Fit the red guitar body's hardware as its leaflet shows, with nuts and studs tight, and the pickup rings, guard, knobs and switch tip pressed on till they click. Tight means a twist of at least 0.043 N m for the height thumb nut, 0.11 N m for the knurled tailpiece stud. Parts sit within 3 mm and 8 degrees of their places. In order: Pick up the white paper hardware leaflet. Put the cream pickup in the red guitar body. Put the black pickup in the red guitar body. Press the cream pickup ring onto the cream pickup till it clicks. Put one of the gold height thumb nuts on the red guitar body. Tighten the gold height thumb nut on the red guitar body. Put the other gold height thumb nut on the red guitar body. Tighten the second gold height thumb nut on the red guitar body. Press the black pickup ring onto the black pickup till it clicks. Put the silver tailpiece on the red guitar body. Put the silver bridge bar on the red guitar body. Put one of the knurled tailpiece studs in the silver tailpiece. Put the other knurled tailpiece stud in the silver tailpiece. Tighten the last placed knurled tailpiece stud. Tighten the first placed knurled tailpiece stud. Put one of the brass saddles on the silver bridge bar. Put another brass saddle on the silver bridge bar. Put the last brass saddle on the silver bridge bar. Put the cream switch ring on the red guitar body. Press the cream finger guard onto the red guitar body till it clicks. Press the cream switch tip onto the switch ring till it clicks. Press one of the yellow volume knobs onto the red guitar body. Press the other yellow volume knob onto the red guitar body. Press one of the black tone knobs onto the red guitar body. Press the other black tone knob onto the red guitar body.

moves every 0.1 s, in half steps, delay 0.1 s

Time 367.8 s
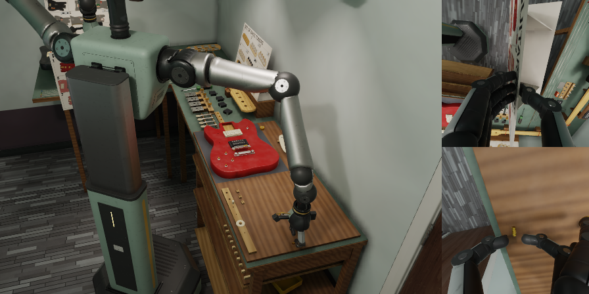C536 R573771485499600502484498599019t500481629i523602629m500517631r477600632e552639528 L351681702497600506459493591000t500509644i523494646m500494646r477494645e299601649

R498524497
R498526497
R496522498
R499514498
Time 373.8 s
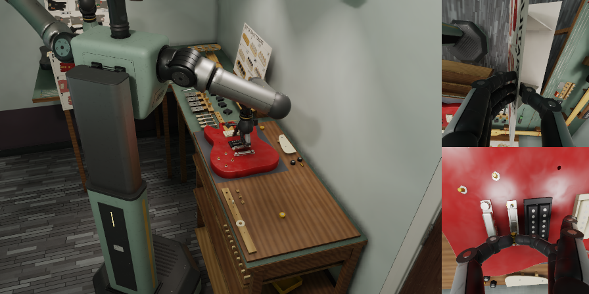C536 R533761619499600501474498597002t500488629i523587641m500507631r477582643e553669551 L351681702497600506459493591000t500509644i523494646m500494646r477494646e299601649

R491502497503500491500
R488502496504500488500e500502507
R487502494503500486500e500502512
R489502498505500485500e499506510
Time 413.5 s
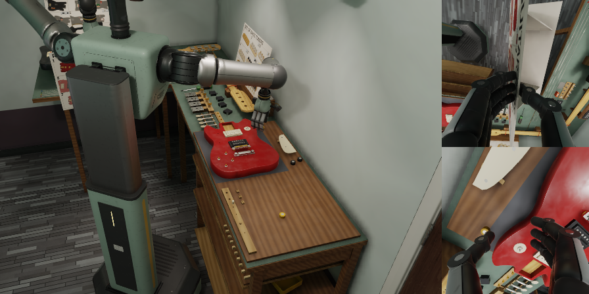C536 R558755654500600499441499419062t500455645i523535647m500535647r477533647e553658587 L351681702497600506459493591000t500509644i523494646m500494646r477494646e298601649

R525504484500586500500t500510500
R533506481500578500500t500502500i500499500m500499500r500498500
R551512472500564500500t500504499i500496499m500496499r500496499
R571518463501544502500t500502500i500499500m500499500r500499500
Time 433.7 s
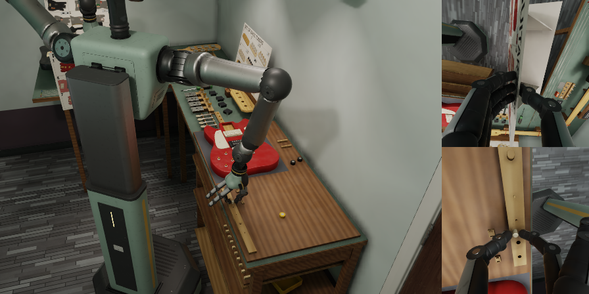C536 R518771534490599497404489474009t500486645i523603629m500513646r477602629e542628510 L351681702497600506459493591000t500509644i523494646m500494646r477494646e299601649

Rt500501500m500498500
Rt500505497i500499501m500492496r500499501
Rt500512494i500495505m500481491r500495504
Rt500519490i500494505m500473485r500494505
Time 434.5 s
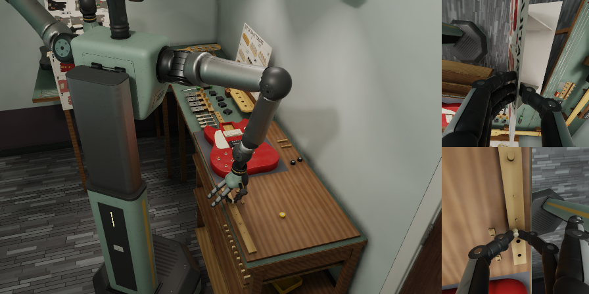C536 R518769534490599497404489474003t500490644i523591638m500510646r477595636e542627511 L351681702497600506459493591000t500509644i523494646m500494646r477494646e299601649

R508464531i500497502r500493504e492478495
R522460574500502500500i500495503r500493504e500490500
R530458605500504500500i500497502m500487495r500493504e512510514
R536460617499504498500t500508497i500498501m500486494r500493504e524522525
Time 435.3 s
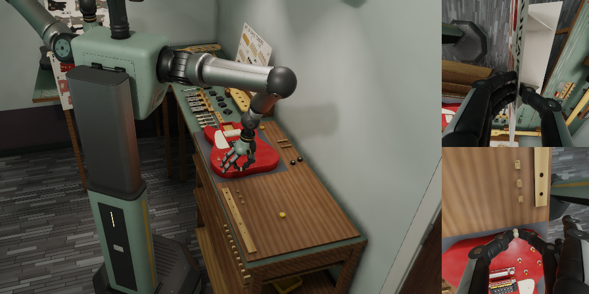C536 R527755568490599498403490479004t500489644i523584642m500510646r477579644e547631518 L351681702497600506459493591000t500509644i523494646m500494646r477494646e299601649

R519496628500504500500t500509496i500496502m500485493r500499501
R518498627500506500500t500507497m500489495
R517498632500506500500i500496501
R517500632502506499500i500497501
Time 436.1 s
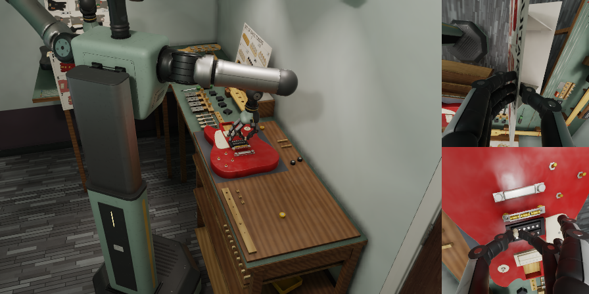C536 R536754629489599498402489486004t500489644i523578645m500511646r477577645e558652562 L351681702497600506459493591000t500509644i523494646m500494646r477494646e299601649

R516498631502504499500
R518498627502504499500m500487495
R514506606500504500500t500508497m500486494r500501500
R510514582502504499500t500507497m500487494
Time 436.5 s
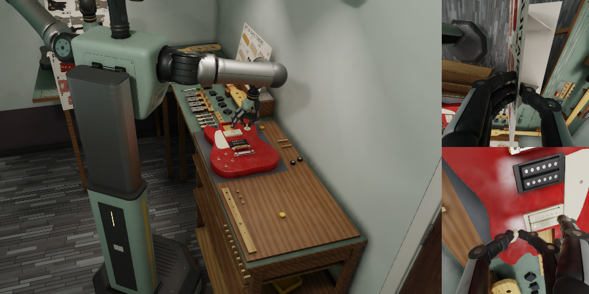C536 R540754657489599499401489490004t500489644i523578645m500511646r477577645e554657587 L351681702497600506459493591000t500509644i523494646m500494646r477494646e299601649

R505514544t500509496m500484493
R503506515t500511495m500482491
Rt500512495m500481491
Rt500507497i500499500m500488495
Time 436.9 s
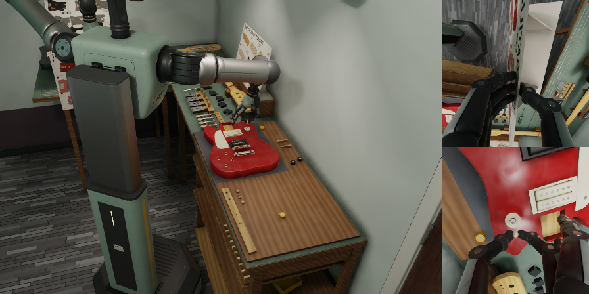C536 R541757666489599499401489491004t500489644i523578645m500510646r477578645e549659598 L350681702497600506459493591000t500509644i523494646m500494646r477494646e298602649

Rm500489495
hold
R499500496r500500499
R502500492
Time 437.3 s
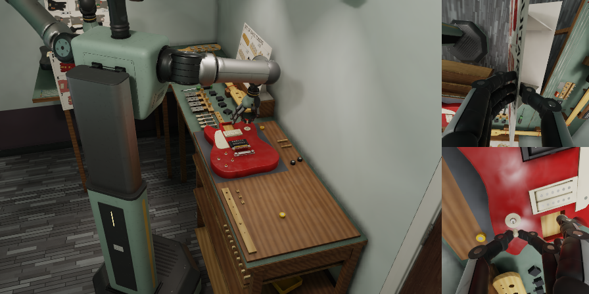C536 R541757666490599499401490491004t500489644i523577645m500510646r477578645e549659598 L351681702497600506459493591000t500509644i523494646m500494646r477494646e299602649

R501500487
R503500486
R503502486
R501502487
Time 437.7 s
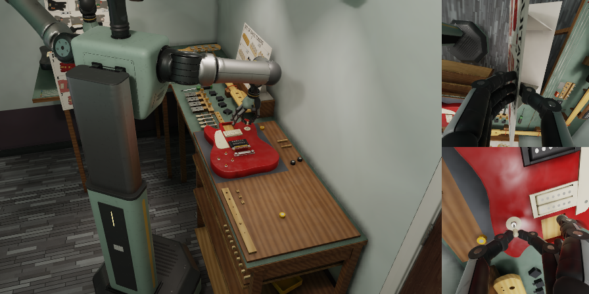C536 R541757664490599499401490491004t500489644i523577645m500510646r477578645e550659596 L351681702497600506459493591000t500509644i523494646m500494646r477494646e298602649

R499502491497500499500
R501504497
R500506500500500500500
R498508501
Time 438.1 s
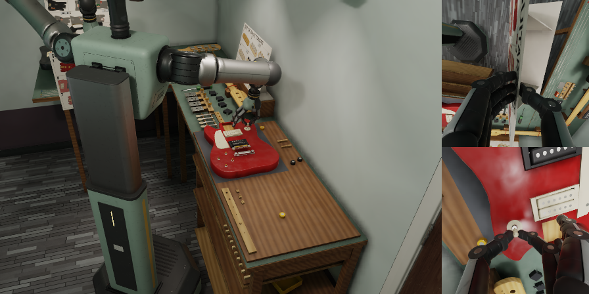C536 R542758663490599498401490491004t500489644i523577645m500510646r477578645e550659596 L351681702497600506459493591000t500509644i523494646m500494646r477494646e299602649

R498508501
R500506500
R501506497
R499508496
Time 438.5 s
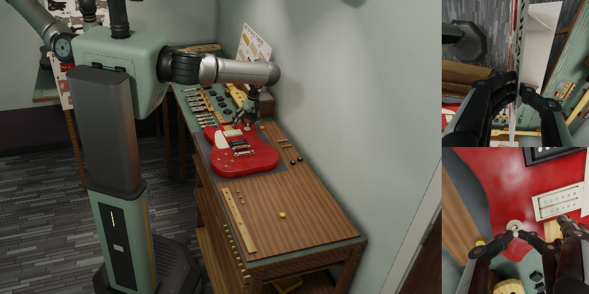C536 R542760664490599499401490491004t500489644i523577645m500510646r477578645e549660597 L351681702497600506459493591000t500509644i523494646m500494646r477494646e299602649

R499510496i500501500m500488495
R499512496t500509496m500485494
R499514496t500511495m500483492
R501512494t500513494m500480490
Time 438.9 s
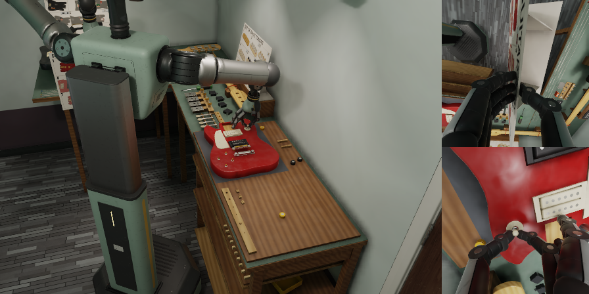C536 R542762664490599499401490491002t500490644i523578645m500509645r477578645e549661597 L350681702497600506459493591000t500509644i523494646m500494646r477494646e298602649

R500510493t500514494m500478489r500500501
Rt500516492m500476487
Rt500515493
Rr500499500
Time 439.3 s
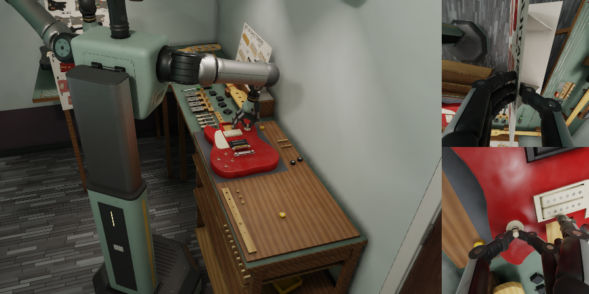C536 R542762664490599499401490491000t500491643i523578645m500508645r477579645e549661597 L350681702497600506459493591000t500509644i523494646m500494646r477494646e299602649

R501504490t500520489m500469481
R501498487t500522488m500467479
R502496484
Rt500522488
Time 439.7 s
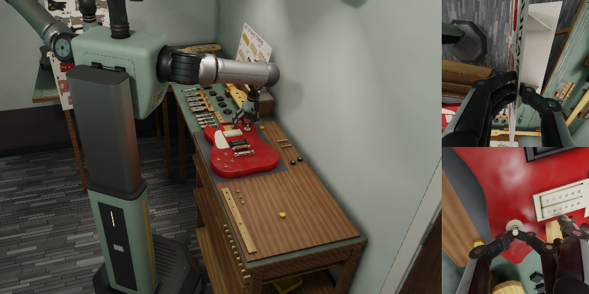C536 R542761665490599500401490491000t500494642i523578645m500501641r477578645e549661597 L350681703497600506459493591000t500509644i523494646m500494646r477494646e298602649

R499508484t500518490m500477487
R500514486t500515492i500502499m500482490r500502499
R500516486t500496502i500525484m500506505r500525484
R500518486m500504505
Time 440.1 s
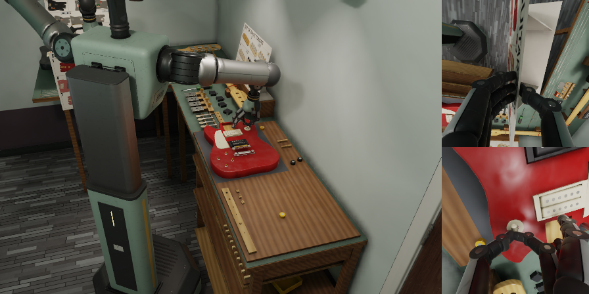C536 R542761664490599500401490491000t500491644i523580645m500502641r477580644e549661596 L350681702497600506459493591000t500509644i523494646m500494646r477494646e298602649

R499522484
hold
R502522484m500505505
hold
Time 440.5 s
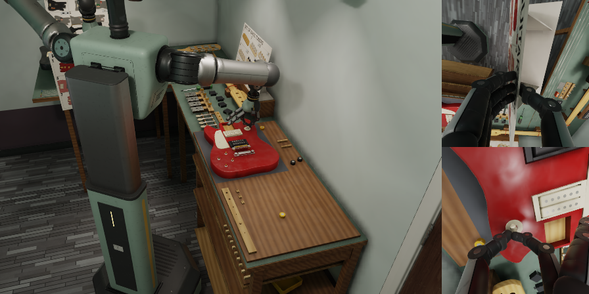C536 R541761664490599500401490491000t500486646i523602630m500500641r477602630e549661597 L350681702498600506459493591000t500509644i523494646m500494646r477494646e299601649

Li500513494
hold
R503500498500500500500
hold
Rt500507497m500502501
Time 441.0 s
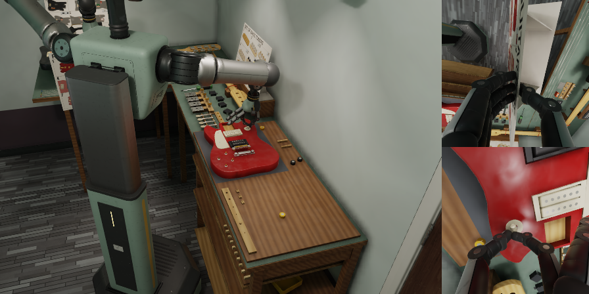C536 R542761664490600500401490491000t500486646i523602629m500501643r477602629e549661597 L350681702497600506459493591000t500509644i523494646m500494646r477494645e299601649

Rt500517492i500498502m500486492r500496504
Rt500525486i500494505m500474482r500494505
Rt500521490i500493506m500478487r500494505
Rt500513494i500493505m500487494r500494505
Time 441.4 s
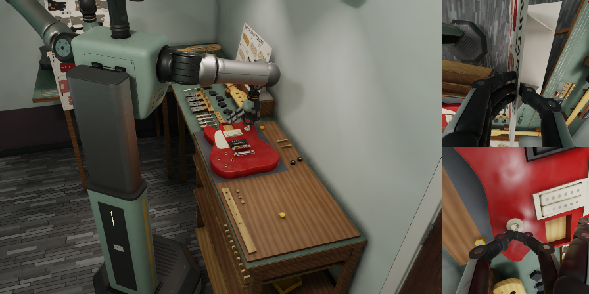C536 R542761665490599500401490491000t500490644i523600631m500501643r477599632e549661597 L351681702497600506459493591000t500509644i523494646m500494646r477494645e299602649

Rt500506497i500494505m500497499r500494505
Rt500501499i500493505m500504502r500493505
R498504489t500501499i500493504r500496503
R497502485498500501500t500501499i500498501r500500499
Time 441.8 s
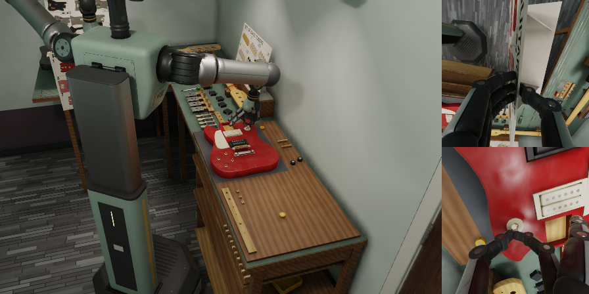C536 R542761665490599500401490491000t500489645i523592638m500502643r477592638e549661597 L351681702497600506459493591000t500509644i523494646m500494646r477494645e298602649

R499506484
R502510484497500499500i500501499r500503497
R501516487t500506497i500501499m500496498r500506495
R501520487i500502499m500495499
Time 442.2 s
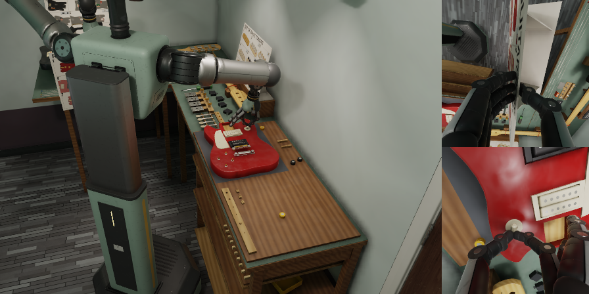C536 R541761664490599500401490491000t500489644i523589639m500503643r477589640e549661596 L350681703497600506459493591000t500509644i523494646m500494646r477494645e298602649

R503522486t500507497i500503498m500494498r500507495
R503520486t500507498m500493498
R505516485t500507498m500492497
Rt500508497i500499500m500490496
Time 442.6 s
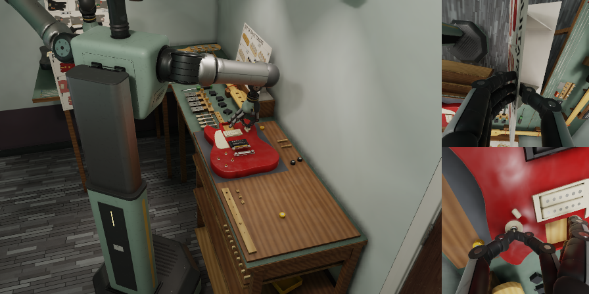C536 R541763664490599500401490491000t500492643i523591638m500503643r477594637e549662597 L350681703497600506459493591000t500509644i523494646m500494646r477494645e298601649

Rt500509497i500499501m500488496
Rt500510497i500499501m500487495
Rt500511496i500498501m500485494r500499501
Ri500498501
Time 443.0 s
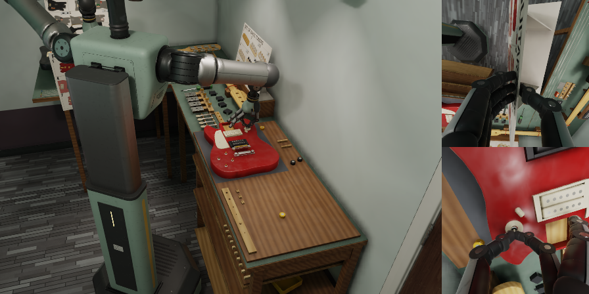C536 R541763664490599500401490491000t500492643i523591638m500503643r477596635e549662597 L350681702497600506459493591000t500509644i523494646m500494646r477494645e299601649

R502510484t500506497i500502499m500491496r500501499
R502502484t500496500i500509494m500504501r500504496
R502492484t500489501i500511492m500514503r500507494
R502480484t500487502i500510492m500516504r500508493
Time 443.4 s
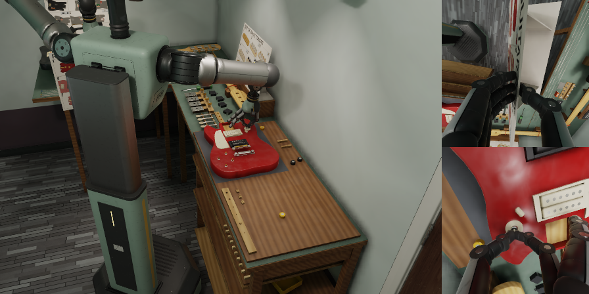C536 R541762664490599499401490491000t500492643i523593637m500503643r477595635e549661597 L350681703497600506459493591000t500509644i523494646m500494646r477494645e299602649

R502472492t500489501i500506495m500513502
R501474497t500495501m500506501
R500484500m500501500
hold
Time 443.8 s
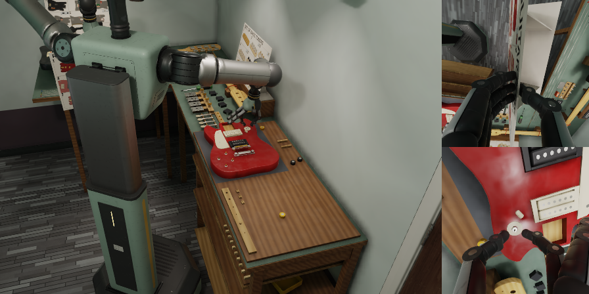C536 R542758662490599499401490491022t500480645i523603629m500519647r477601631e550659595 L351681702497600506459493591000t500509644i523494646m500494646r477494645e299602649

hold
hold
hold
hold
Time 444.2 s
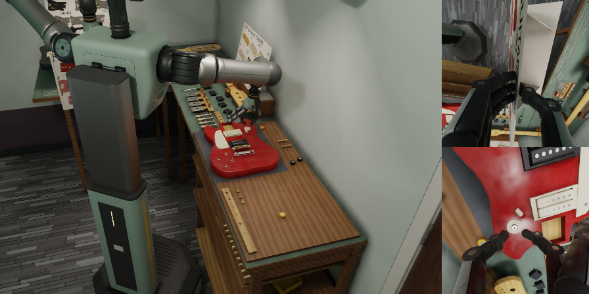C536 R542757663490599499401490491022t500479645i523603629m500519647r477601631e550659595 L351681703497600506459493591000t500509644i523494646m500494646r477494645e299601649

R499498496
hold
hold
hold
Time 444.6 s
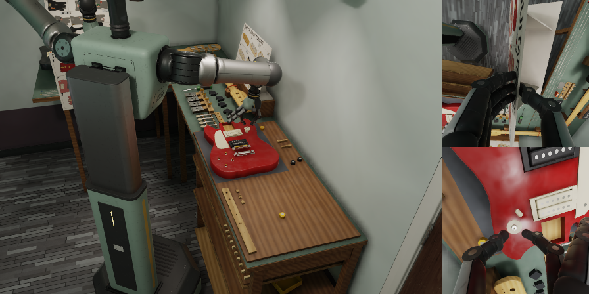C536 R542757662490599499401490491022t500480645i523603629m500519647r477601631e550659595 L351681702497600506459493591000t500509644i523494646m500494646r477494645e299602649

Rt500494502m500507502
R498498497t500476506m500524505
Rt500462504m500542503
Rt500456499m500546498
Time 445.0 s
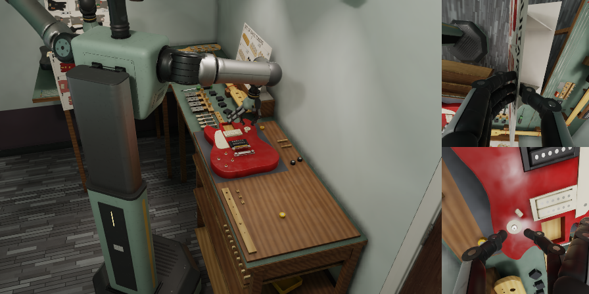C536 R541757662490599499401490491037t500473648i523603629m500527649r477601631e550659595 L351681702497600506459493591000t500509644i523494646m500494646r477494645e299601649

R501498497t500463495m500533495
Rt500477494
Rt500488496
Rt500495498m500502499
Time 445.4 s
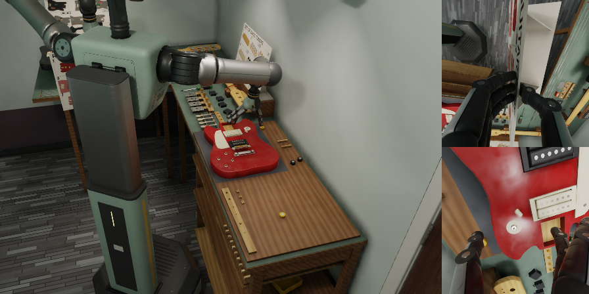C536 R541757662490599499401490491126t500429647i523603629m500572648r477601631e550659595 L351681702497600506459493591000t500509644i523494646m500494646r477494645e299602649

Rt500499499m500499500r500502498
R498488494500510500500t500504499m500495499
R498478489501524497500t500508500m500492500
R498482489499542496500t500509499m500491499
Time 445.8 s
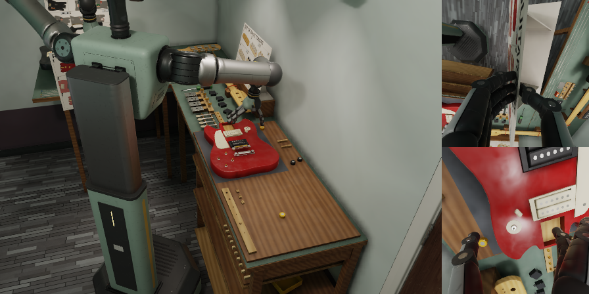C536 R541756662490599499401490494126t500427646i523603629m500571647r477601631e551659594 L351681702497600506459493591000t500509644i523494646m500494646r477494645e299602649

R499492491499556496500t500510500m500490500
R497498492499562496500t500509500m500490500
R498500494498564494500t500507500m500490500
R498500494497562495500t500506499m500489500e498502501
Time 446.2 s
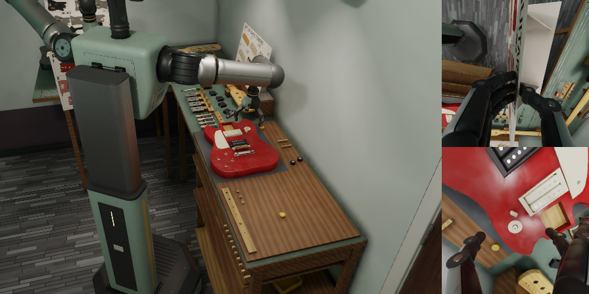C536 R541754660493600502406493532103t500438646i523603629m500559647r477600631e552659590 L351681702497600506459493591000t500509644i523494646m500494646r477494645e299602649

R496500493497564495500t500506499m500489500e500490507
R496498493497564495500t500507499m500489496e499494506
R497500492498564497500t500508500m500489492e498496508
R497500492496564498500t500508500m500489488e497490514
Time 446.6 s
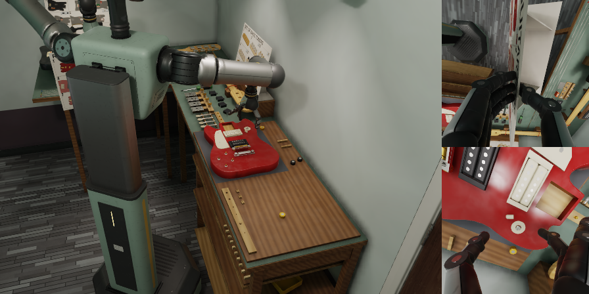C536 R541754660498600501431498572082t500445645i523603629m500545646r477600631e552659590 L351681702497600506459493591000t500509644i523494646m500494646r477494645e299601649

R497500492495564496500t500509498m500490488e497488517
R497500492493564497500t500509494m500490492e495490518
R497500492494564499500t500509491m500490496e495492518
R497500492496564501500t500509488m500490498e497490517 Li500514493
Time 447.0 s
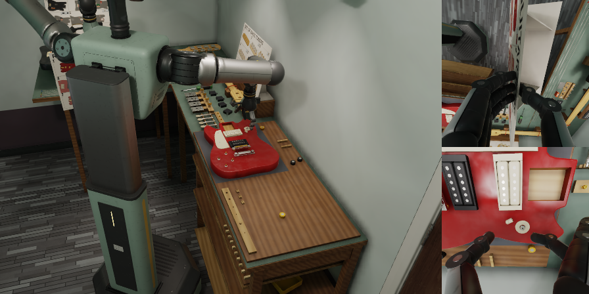C536 R540755658501600498472502596058t500455643i523603629m500531632r477600631e552657593 L351681702497600506459493591000t500509644i523494646m500494646r477494645e299601649

R499502491496564501500t500509488m500490499e497490517
R499500491494564502500t500509492m500495500e495492515
R499500491494564502500t500508496m500495500e495494515
R498500494494562502500t500507500m500496500e496494512
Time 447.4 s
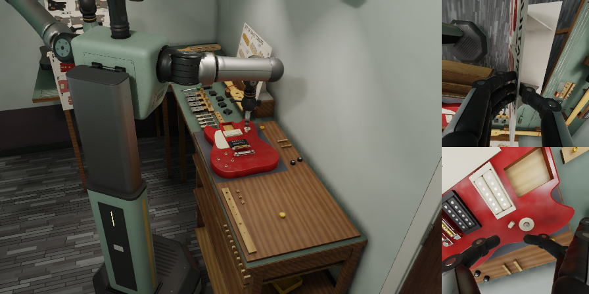C536 R540755657498600494520506598035t500468629i523603629m500520630r477600631e551654595 L351681702497600506459493591000t500509644i523494646m500494646r477494645e299601649

R498500494494564502500t500506501
R500500493495564503500t500507501
R500502493496560505500
R501508490497548502500t500505500e499506496
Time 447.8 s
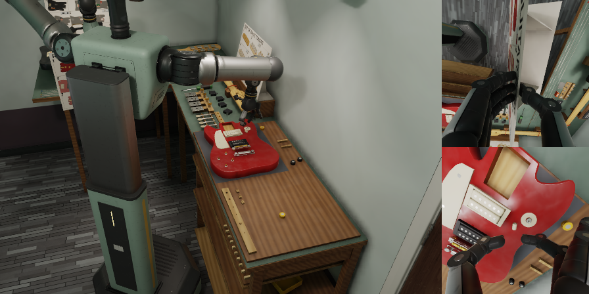C536 R539756656493599492563511577024t500475629i523603629m500516630r477600631e551655595 L351681702497600506459493591000t500509644i523494646m500494646r477494645e299602649

R498516489498530501500t500504500
R497512492500514500500t500504499
Rt500501499m500497499r500502498
Rt500505497i500497502m500490496r500499500
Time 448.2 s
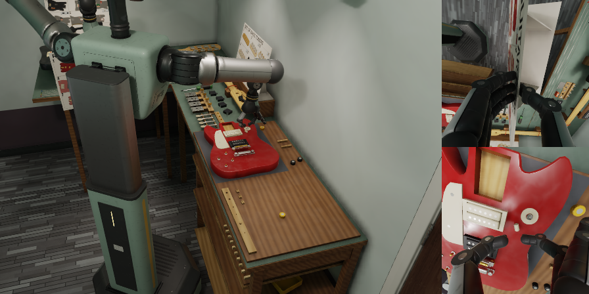C536 R539758655490599492580513558018t500480629i523603629m500516630r477601631e551656594 L351681702497600506459493591000t500509644i523494646m500494646r477494645e298601649

Rt500502500i500499500m500500501r500502498
R499500498i500501499
R499504498m500505502r500503498
R501508497501498502500r500503498
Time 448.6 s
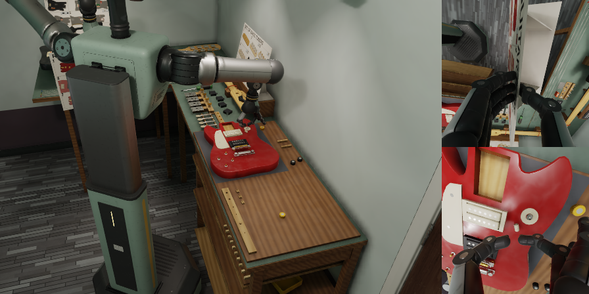C536 R539758655490599492580513558012t500483628i523601630m500512629r477598633e551656594 L351681702497600506459493591000t500509644i523494646m500494646r477494645e298601649

R501516497r500503497
R501522497
R499526498r500503497
R499526498
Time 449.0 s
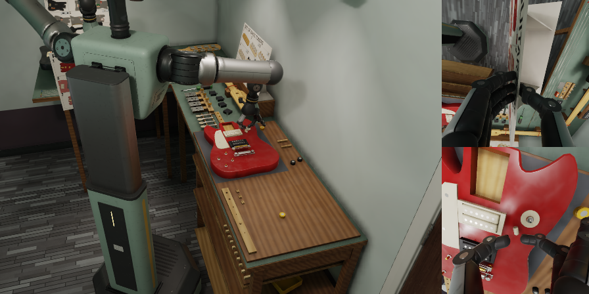C536 R539762655489599492580513559015t500483629i523603629m500515631r477600632e551658594 L351681702497600506459493591000t500509644i523494646m500494646r477494645e298601649

R499522498r500503497
R501516497r500504496
R499508498r500503497
Rr500503498
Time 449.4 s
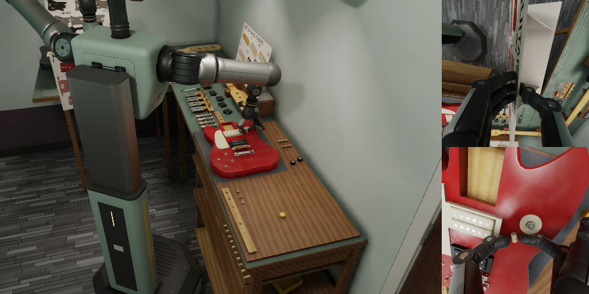C536 R539767655489599492580513559015t500483629i523603629m500515630r477600632e550660595 L351681702497600506459493591000t500509644i523494646m500494646r477494645e298601649

hold
Rr500503497
Rt500501500m500500501
Rt500505500m500496501r500501499
